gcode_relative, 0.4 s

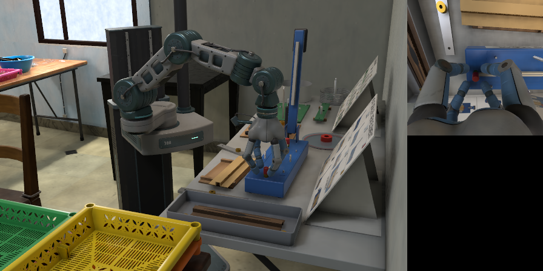R 589 126 88, 0 0 -100, 10 99 0, 42, tips 0 -30 157, 30 0 157, 0 31 158, -30 0 158. Base. Camera 1571 -578 613, -84 43 -33, 46 89 -2

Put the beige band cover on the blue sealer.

G91 G1 X-2.9 Y-0.4 Z18.4 A0.0 B0.0 C-1.0 S43.1
